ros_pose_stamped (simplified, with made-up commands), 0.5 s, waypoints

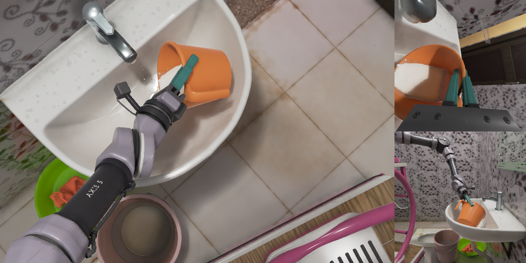R 151 -744 757, -75 -55 -36, -51 14 85, 7. Camera 257 -504 1547, -7 -13 -99, -90 45 0
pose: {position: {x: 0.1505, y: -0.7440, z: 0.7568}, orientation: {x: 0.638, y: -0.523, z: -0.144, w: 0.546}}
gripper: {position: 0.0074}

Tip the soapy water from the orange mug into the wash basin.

pose: {position: {x: 0.1569, y: -0.7508, z: 0.7586}, orientation: {x: 0.659, y: -0.477, z: -0.174, w: 0.555}}
gripper: {position: 0.0003}
